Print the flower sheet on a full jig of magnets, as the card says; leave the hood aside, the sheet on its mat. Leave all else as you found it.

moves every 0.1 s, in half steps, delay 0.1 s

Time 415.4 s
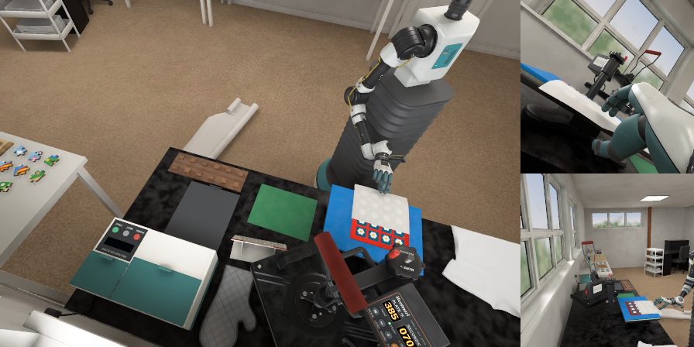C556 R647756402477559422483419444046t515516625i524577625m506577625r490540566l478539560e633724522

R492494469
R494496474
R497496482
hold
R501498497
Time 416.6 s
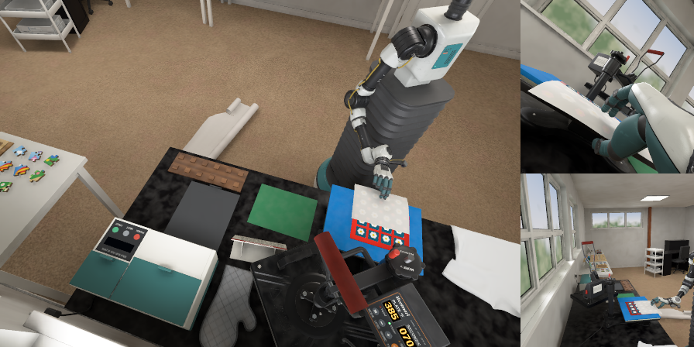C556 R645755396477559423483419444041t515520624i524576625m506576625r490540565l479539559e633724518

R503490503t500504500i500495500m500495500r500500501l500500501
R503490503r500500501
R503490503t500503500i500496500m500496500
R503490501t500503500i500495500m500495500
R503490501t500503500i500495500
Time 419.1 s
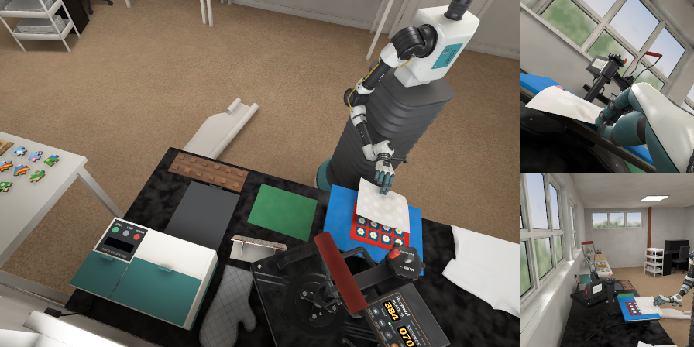C556 R646750398477559423483419444000t514539625i525548625m507550626r490540563l478539557e632724521

R500458496504500499500
R500448494504500499500r500501499
R498440490l500500499
R499428486503500501500
R497420482503500501500
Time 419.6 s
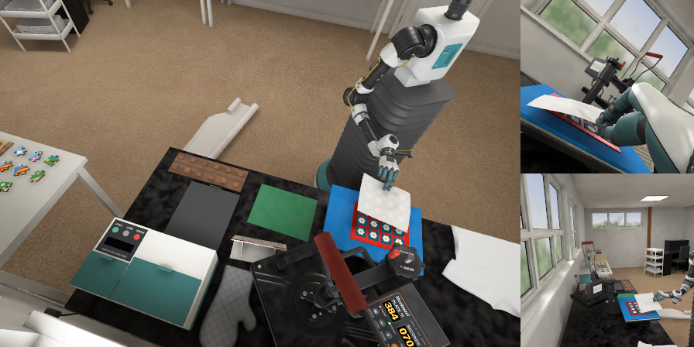C556 R645738397478562425482421441000t514538626i524548625m506549626r490541561l479540555e632723521

R496416478
R495418476502502499500
R494418474502502499500
R494424474
R496438478503500501500
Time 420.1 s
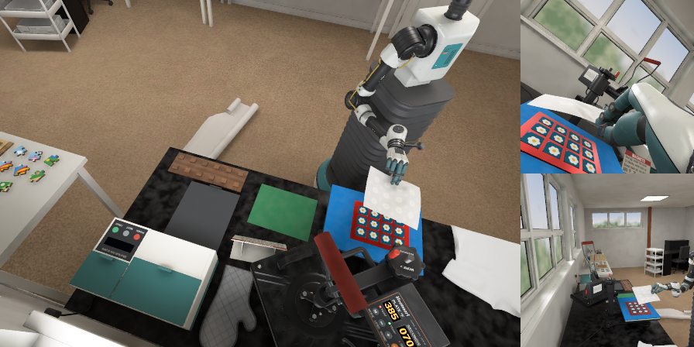C556 R643717391478564426481423439000t514538626i524548625m506549626r490541561l479540555e634725514

R499456486
R502476493
hold
hold
hold
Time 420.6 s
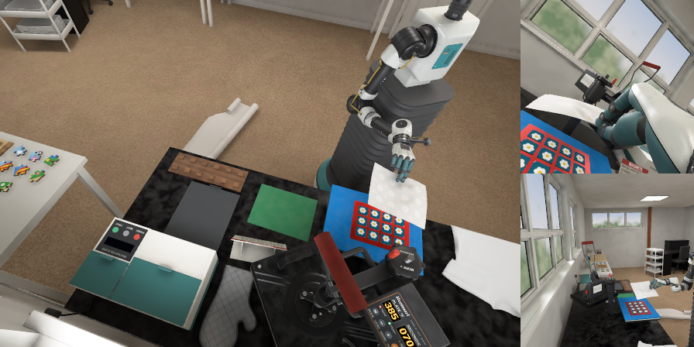C556 R643710388478564427482423438000t514538626i524548625m506549626r490541561l479540555e635725510

hold
hold
hold
hold
hold
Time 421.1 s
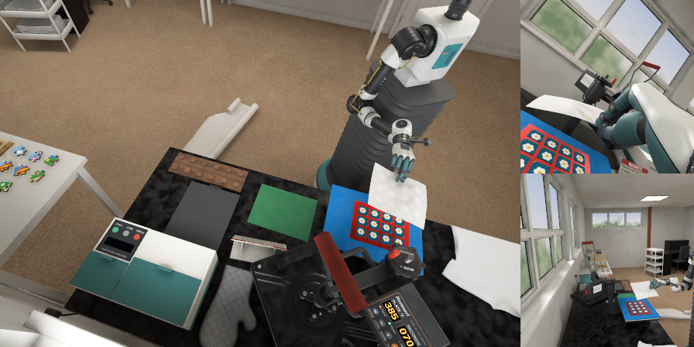C556 R643710388478564427482423438000t514538626i524548625m506549626r490541561l479540555e635725510

hold
hold
B499499500
B498496500
B496490500
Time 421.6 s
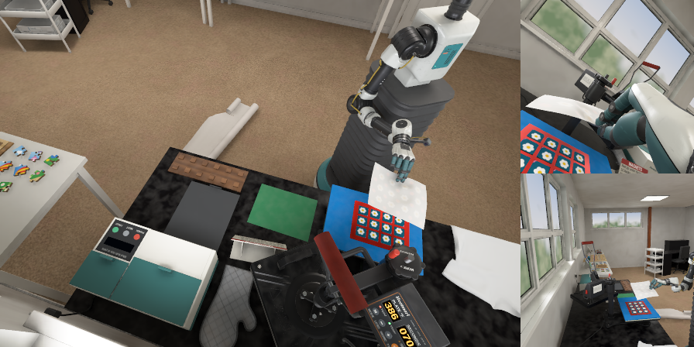C556 R642710389478564427482423438000t514538626i524548625m506549626r490541561l479540555e634725510

R498498501 B493484500
B491479500
B489475500
B487470500
B486466500
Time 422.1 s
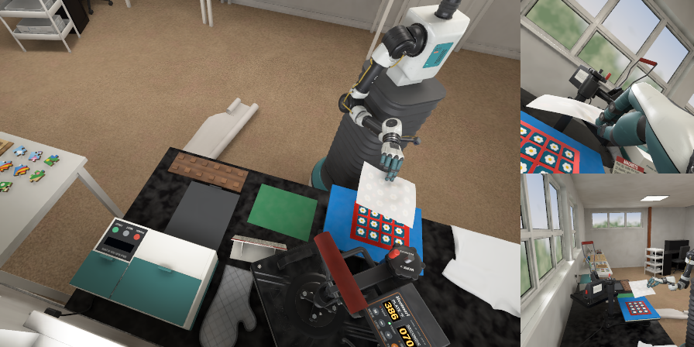C556 R629710390478564427482423438000t514538626i524548625m506549626r490541561l479540555e620725512

B485464499
B484462499
B483460500
B482459500
B482459500
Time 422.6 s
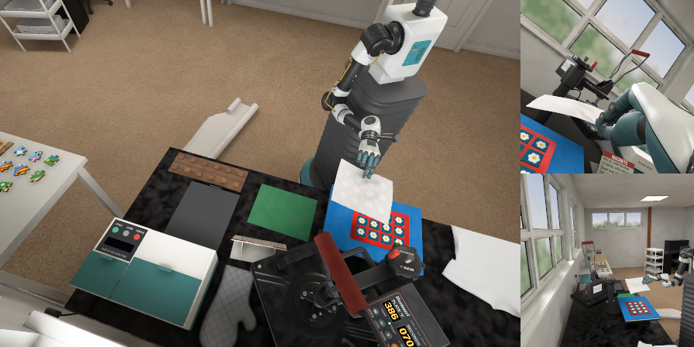C556 R606710393478564427481423438000t514538626i524548625m506549626r490541561l479540555e598725514

B483461500
B484463500
B485465500
B486467500
B488471500
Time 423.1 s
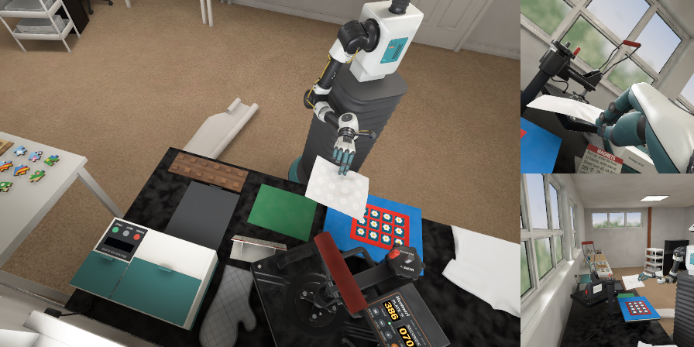C556 R586710395478564427481423438000t514538626i524548625m506549626r490541561l479540555e581725517

B490476499
B492481499
B494486500
B496491501
hold
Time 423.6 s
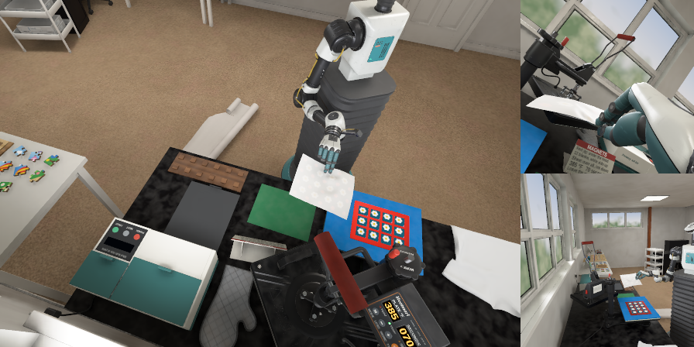C556 R573710397478564427481423439000t514538626i524548625m506549626r490541561l479540555e567725518

hold
hold
hold
hold
R488514502501500497500
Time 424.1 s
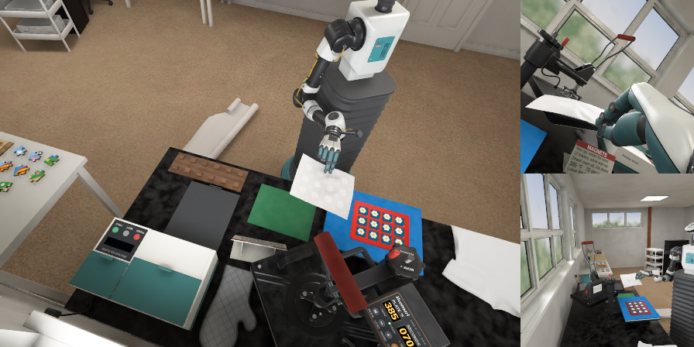C556 R574710397478564427481423438000t514538626i524548625m506549626r490541561l479540555e566725518

R475530508502500495500
R461552511503500490500
R451564513504500488500
R445574513505500485500
R445574513505502485500
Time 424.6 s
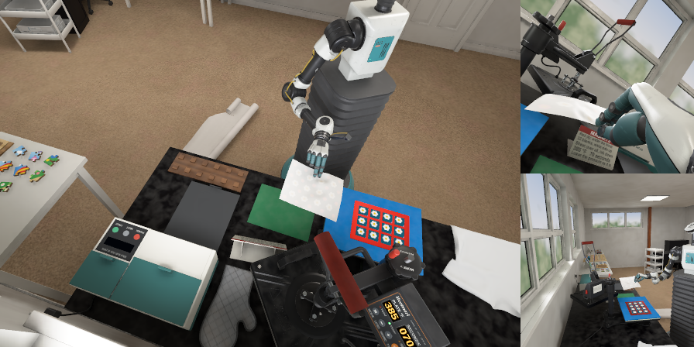C556 R563724399484568429475427436000t514538626i524548625m506549626r490541561l479540555e548718523

R443576514505502485500
R443576514505500485500
R447578512505500485500
R451578511506502487500
R462570506505502490500
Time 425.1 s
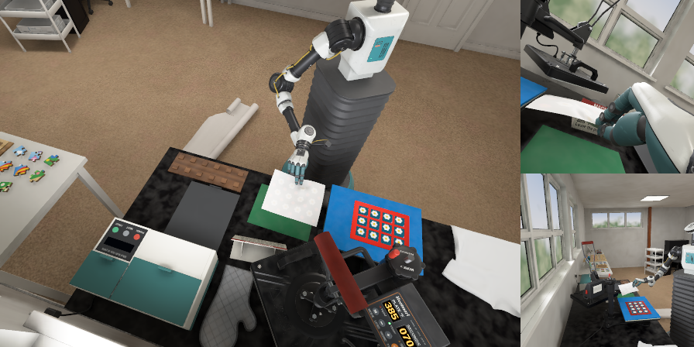C556 R550743402491572431466433434000t514538626i524548625m506549626r490541561l479540555e536710525

R475562503503500492500
R489554500
R495550498
R499548496
R501548497
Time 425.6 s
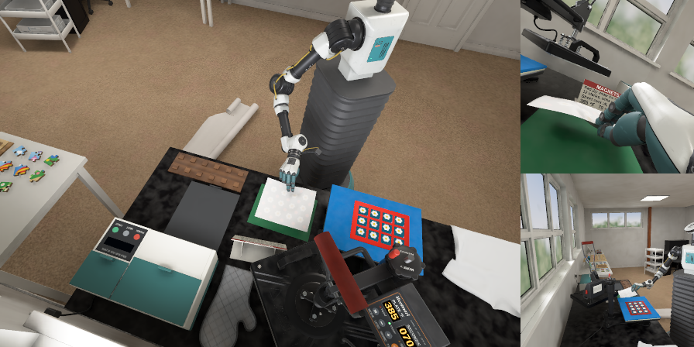C556 R545760403494574433463436433000t514538626i524548625m506549626r490541561l479540555e537711522

R503540497
R502530499
R502524499
R503524501
R503518501
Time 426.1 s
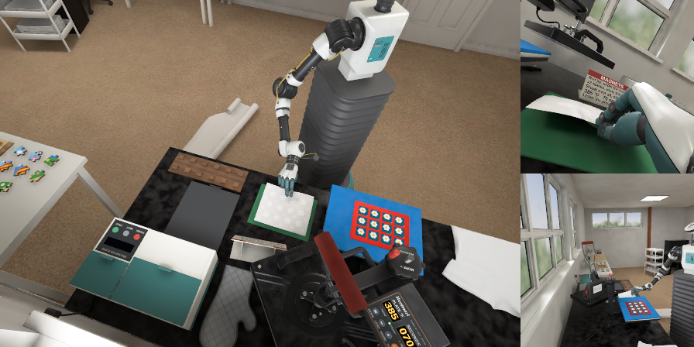C556 R545769403494574433463436433000t514538626i524548625m506549626r490541561l479540555e541714520

R502512499
hold
R502500499
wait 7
R502496499t501507497i499498499m500497498
Rt501501498i500506501m500504499r500500502l500500502
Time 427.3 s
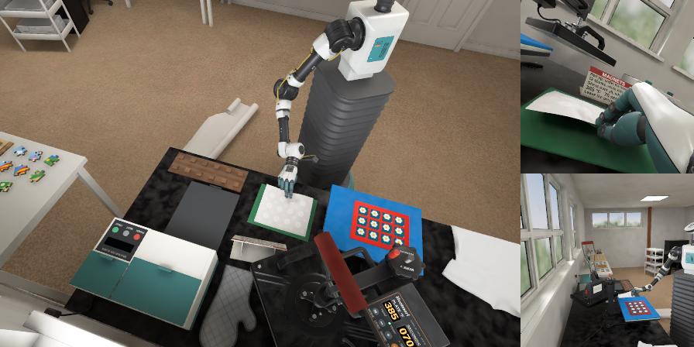C556 R545771403494574433463436433000t514538626i524548625m506549626r490541561l479540555e542715519

Rt501494499i500512501m500512499l501498503
Rt501491500i500512501m500514500
Rt500491500i500513500m500511500r500500502l500499502
Ri499507500r500500502
Rr500500502
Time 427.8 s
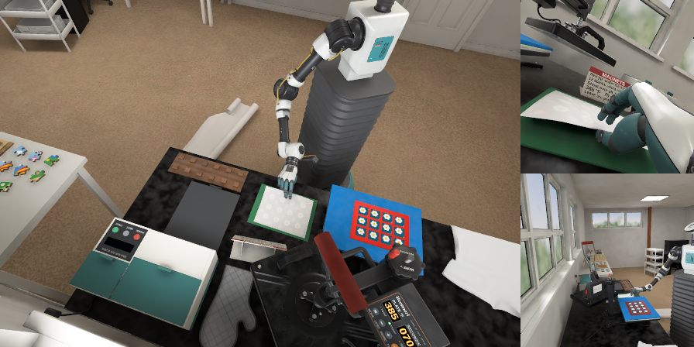C556 R545771403494574433463436433018t515530624i524563626m506564625r490541564l479538558e542715519

Rr500500502l500501501
R505496507
R507496517
R512494530
R515494539
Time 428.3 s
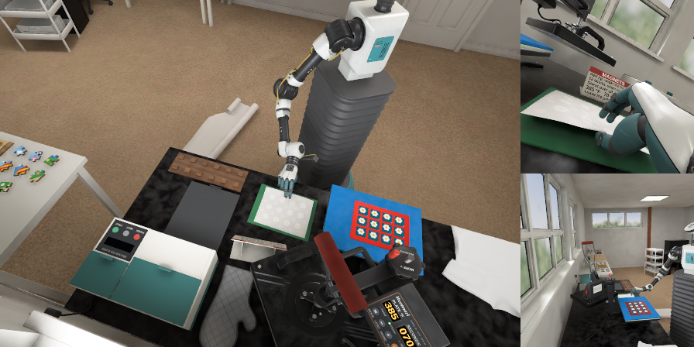C556 R545771404494574433463436433021t515529624i523565626m506565625r490541566l478539559e541714521

R519490548
R519484548503500501500
R515466539508500503500t500496500i500504499m500504500
R509444522517498504500
R506428510524498506500t500494500i500507500m500506500
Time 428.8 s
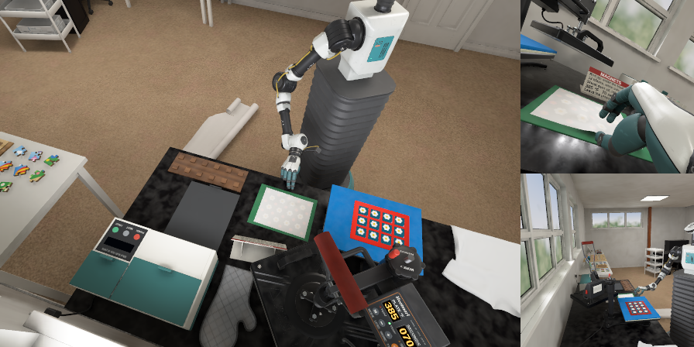C556 R549766416493576436464438430024t515527624i523566625m506567625r490541566l478539559e538710533

R506422504526498507500
R505422502527498509500t500493500i500506500m500507500
R504418500527498509500i500504500m500505500
R506420500527498509500t500494500i500505500m500505500
R507434502524498508500t500497500
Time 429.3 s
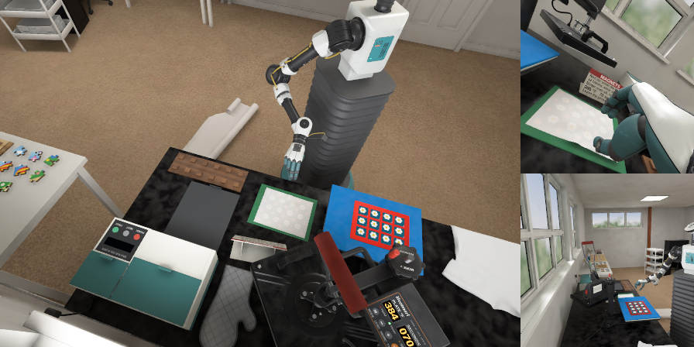C556 R550746418490589455469454417041t515519624i523575625m506575625r490541566l478539559e527701531

R504452500519498505500
R504474500
hold
hold
hold
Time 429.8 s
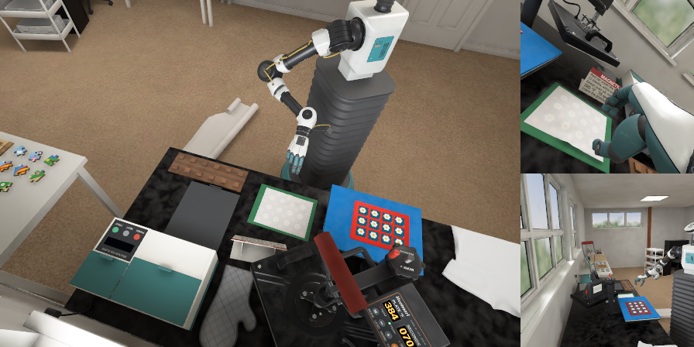C556 R550738419488593465471463412045t515517624i523577625m507577625r490541566l478539559e521696526

hold
hold
R503500497
hold
hold
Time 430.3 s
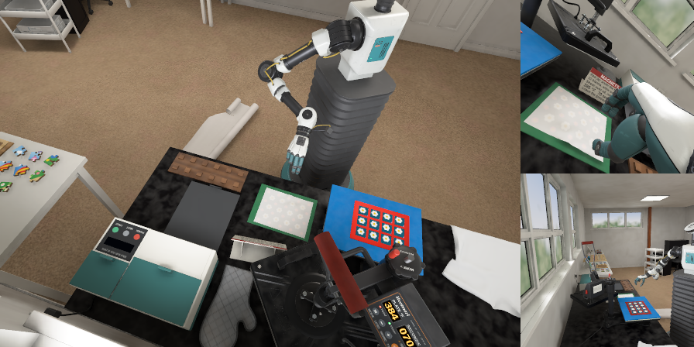C556 R550739419488593464471462412045t515517624i523577625m507577625r490541566l478539559e522696526

hold
hold
hold
hold
hold
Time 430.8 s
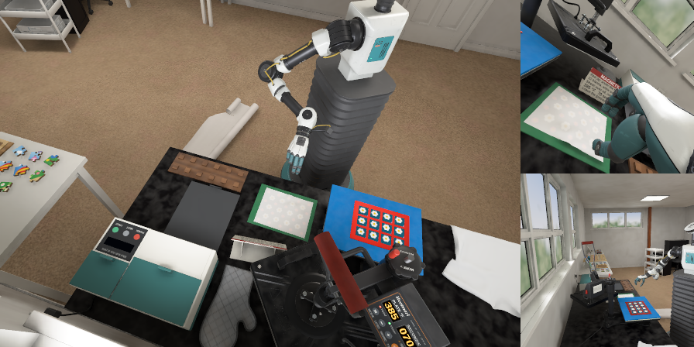C556 R550739419488593464471462412045t515517624i523577625m507577625r490541566l478539559e522696526

hold
hold
hold
hold
hold
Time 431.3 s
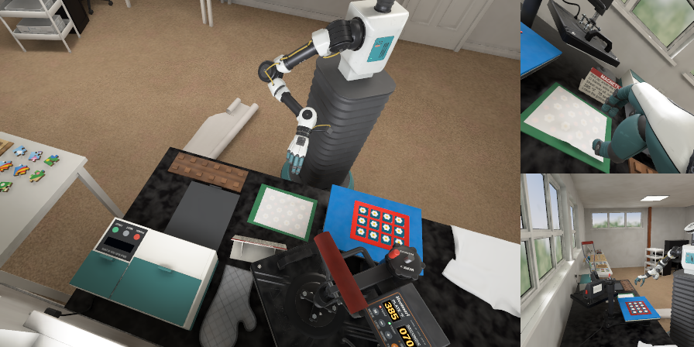C556 R550739419488593464471462412045t515517624i523577625m507577625r490541566l478539559e522696526

done
